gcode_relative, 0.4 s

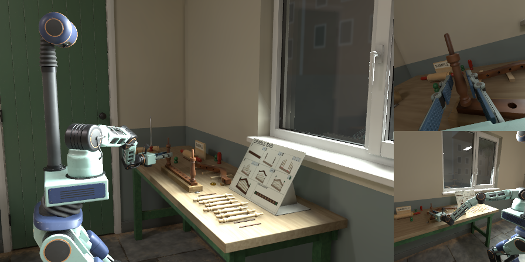R 576 673 115, 94 35 1, 35 -94 0, 36. Base. Camera -91 -1441 592, 38 92 -15, 93 -38 0

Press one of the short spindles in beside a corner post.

G91 G1 X-51.6 Y-27.8 Z6.3 A-0.6 B3.2 C-0.3 S35.9
